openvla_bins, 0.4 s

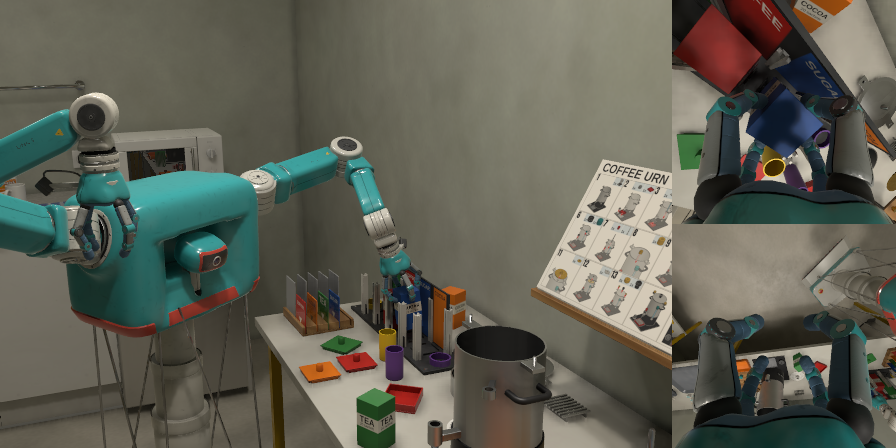R -370 38 1151, 3 97 24, 57 -21 79, 60, tips 0 -37 123, 36 0 123, 0 36 123, -36 0 123. L 188 186 1900, 36 87 34, 87 -44 21, 53, tips 0 32 123, 32 0 123, 0 -34 123, -33 0 123. Base. Camera 784, -2 -97 -24

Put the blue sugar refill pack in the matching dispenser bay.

128 128 128 128 128 128 120 128 128 128 128 128 128 128 128 128 128 128 128 128 145 133 128 129 126 76 128 128 128 128 128 128 128 128 128 128 128 128 128 128 128
